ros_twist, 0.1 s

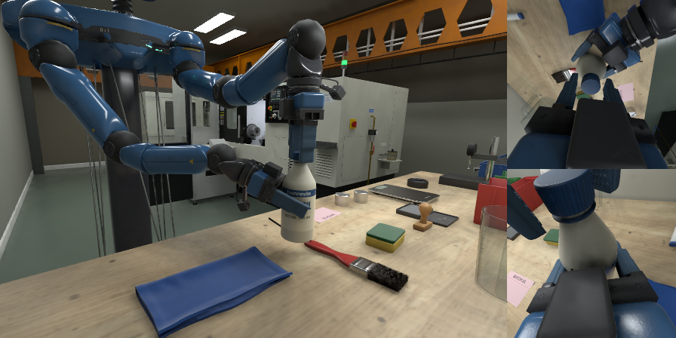R 758 183 124, 80 47 -37, 51 -86 0, 74. L 744 176 230, 0 0 -100, -91 42 0, 50. Camera 1112 -228 303, -78 59 -19, 60 80 1

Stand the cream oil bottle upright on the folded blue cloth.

right_twist: {linear: {x: 0.000, y: 0.000, z: 0.000}, angular: {x: 0.00, y: 0.00, z: 0.00}}
right_gripper: {position: 0.064}
left_twist: {linear: {x: 0.004, y: 0.001, z: 0.003}, angular: {x: 0.00, y: 0.00, z: 0.00}}
left_gripper: {position: 0.050}
